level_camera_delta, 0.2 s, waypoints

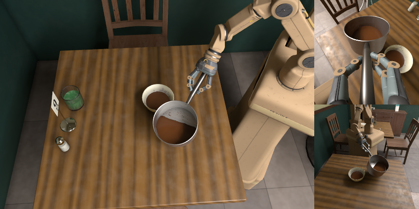R 148 827 567, -39 72 -58, -84 -1 55, 8, tips 0 -13 122, 10 14 123, -10 5 123. Camera 1032, 0 86 52, 100 0 0

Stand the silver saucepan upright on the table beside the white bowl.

R476526486488501508492t500522487i500479490m500488494
